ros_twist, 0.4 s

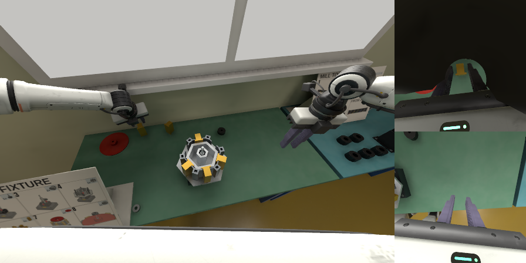R 423 -345 178, 0 0 -100, 0 -100 0, 31. L 591 311 104, 44 23 -87, 46 -89 1, 42. Base. Head 1 52. Camera 145 1 603, 62 1 -79, 2 -100 0

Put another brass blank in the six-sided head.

right_twist: {linear: {x: 0.000, y: 0.000, z: 0.000}, angular: {x: 0.00, y: 0.00, z: 0.00}}
right_gripper: {position: 0.031}
left_twist: {linear: {x: 0.007, y: 0.006, z: -0.017}, angular: {x: 0.02, y: 0.00, z: -0.02}}
left_gripper: {position: 0.042}
cmd_vel: {linear: {x: 0.000, y: 0.000}, angular: {z: 0.000}}
head: {pan: 0.00, tilt: 0.00}
